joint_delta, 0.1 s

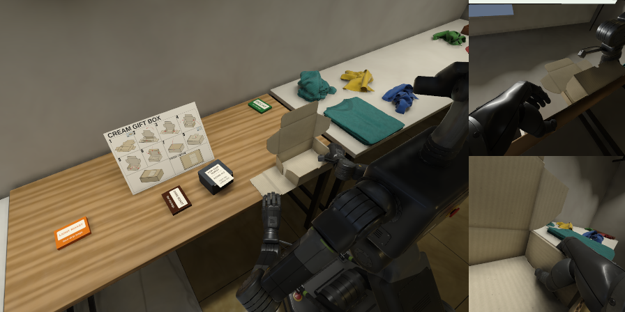R joints 8 24 -49 114 -49 -91 103, 427 -192 20, 58 -12 -80, 51 -72 48, 2, tips 25 31 123, 20 52 126, 4 43 123, -13 48 122, -27 49 109. L joints 5 56 -64 96 48 61 -12, 340 180 15, 75 -57 -33, -26 20 -94, 36, tips 15 -21 124, 21 -72 125, 4 -73 126, -12 -73 122, -27 -75 109. Torso joints 295. Base. Camera -122 620 943, 61 -33 -72, -52 -85 -4

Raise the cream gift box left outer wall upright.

R497499494481492508515498t491505499i500489497m500500500r500499500l500500500 L529480510469502485520499t501500500i500500500m500500500l500500500 B500500500
